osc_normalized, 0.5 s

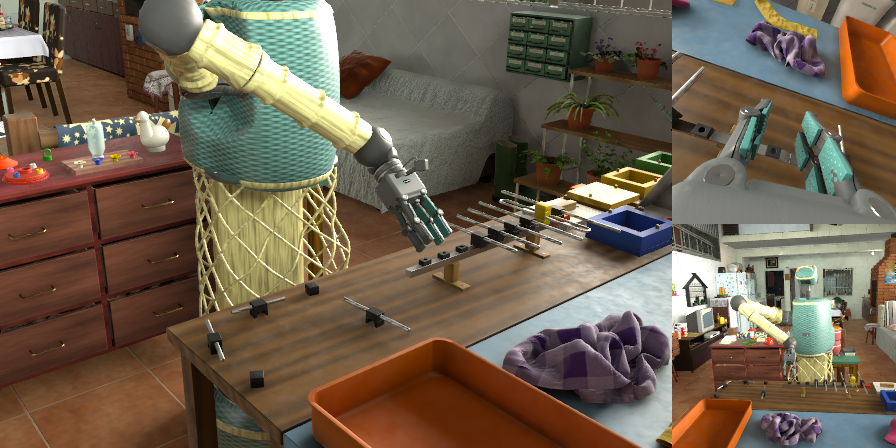R 760 -12 137, 76 14 -64, 18 -98 0, 42. Base. Camera 1850 -866 706, -80 47 -37, 50 87 0

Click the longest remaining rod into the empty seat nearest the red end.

[0.156, -0.661, -0.135, -0.006, 0.015, 0.044, 0.25, 0.000, 0.000, 0.000]
